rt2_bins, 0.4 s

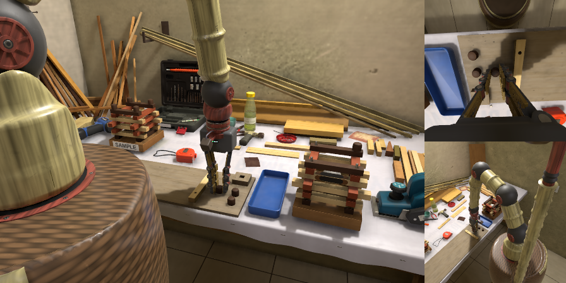R 435 -259 32, 1 0 -100, 31 95 0, 20. Base. Camera -325 -288 503, 92 6 -40, 5 -100 -3

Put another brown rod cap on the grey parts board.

0 128 129 130 128 128 128 189 128 128 128
